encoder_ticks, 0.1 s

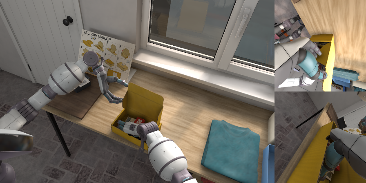R joints 82 50 -73 104 72 -41 -48, 720 -115 763, 42 -2 -91, 3 100 -1, 119, tips 17 -33 139, 24 154 133, 6 150 138. L joints 82 24 -37 79 95 -97 159, 805 6 979, 13 -97 -21, 55 -10 83, 72, tips 22 -11 153, 30 -104 155, 6 -104 155. Torso joints 422. Base. Camera 100 -394 1895, 61 27 -75, 43 -90 3
2982,2615,1215,3235,2866,1577,1503,119,17,-33,139,24,154,133,6,150,138,2984,2323,1628,2948,3127,949,3861,72,22,-11,153,30,-104,155,6,-104,155,422,0,0,2048

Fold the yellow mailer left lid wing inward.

2976,2612,1212,3226,2878,1586,1482,119,21,-22,146,29,150,136,6,150,139,3017,2281,1601,2896,3141,903,3895,71,22,-12,153,30,-103,155,6,-104,155,421,0,0,2048
